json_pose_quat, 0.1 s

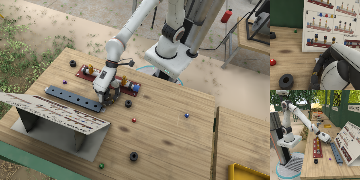R 659 32 5, 4 40 -92, 100 -9 0, 0, tips 24 50 154, 26 80 157, 9 62 96, -14 57 86, -30 57 78. Camera 946 340 767, -47 -29 -83, -64 76 9
{"arm": {"position": [0.659, 0.032, 0.005], "rotation": [0.138, -0.723, -0.659, -0.152], "gripper": 0.000, "thumb": [0.024, 0.050, 0.154], "index": [0.026, 0.080, 0.157], "middle": [0.009, 0.062, 0.096], "ring": [-0.014, 0.057, 0.086], "little": [-0.030, 0.057, 0.078]}}

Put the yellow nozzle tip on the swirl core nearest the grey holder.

{"arm": {"position": [0.659, 0.032, 0.011], "rotation": [0.137, -0.726, -0.656, -0.152], "thumb": [0.024, 0.053, 0.154], "index": [0.026, 0.077, 0.156], "middle": [0.009, 0.062, 0.095], "ring": [-0.014, 0.058, 0.085], "little": [-0.030, 0.057, 0.077]}}
